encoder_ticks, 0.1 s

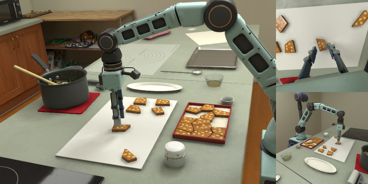R joints -8 31 -2 77 1 72 -7, 583 65 63, 0 0 -100, -22 98 0, 47. Torso joints 262. Base. Camera 130 945 574, 36 -85 -39, -93 -36 -8
1956,2396,2025,2923,2060,2872,1971,47,262,0,0,2048

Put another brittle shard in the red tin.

1956,2400,2025,2932,2060,2859,1971,47,262,0,0,2048
